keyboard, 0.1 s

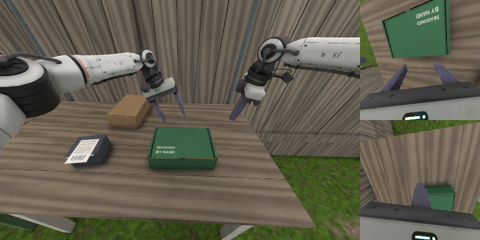R 225 309 406, -11 98 14, -27 11 -96, 0. L -29 339 453, 37 93 -1, -93 37 2, 90. Base. Camera 473, 0 62 78, 100 0 0

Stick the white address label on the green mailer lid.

B -1 0 0.2
